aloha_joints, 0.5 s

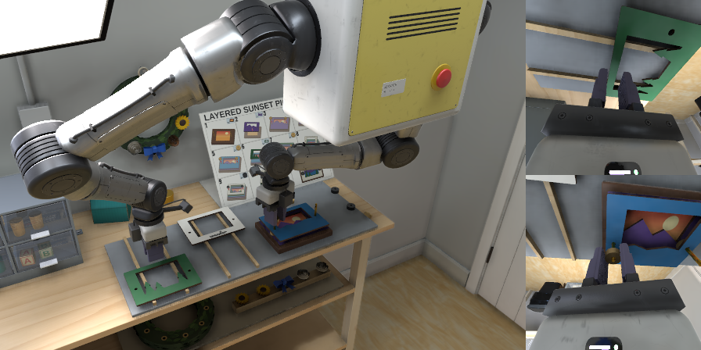R joints 18 8 -76 98 20 -94 63, 246 57 88, 0 0 -100, 25 -97 0, 22. L joints 24 65 -79 104 45 -53 -39, 292 380 65, 1 1 -100, -100 2 -1, 21. Torso joints 724. Base. Camera -609 592 814, 74 -43 -51, -50 -87 1
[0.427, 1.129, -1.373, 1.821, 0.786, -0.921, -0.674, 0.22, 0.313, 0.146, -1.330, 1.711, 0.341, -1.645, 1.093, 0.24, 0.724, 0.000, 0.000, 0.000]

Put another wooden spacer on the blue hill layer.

[0.427, 1.129, -1.373, 1.821, 0.787, -0.921, -0.674, 0.22, 0.305, 0.144, -1.334, 1.674, 0.332, -1.609, 1.085, 0.00, 0.724, 0.000, 0.000, 0.000]
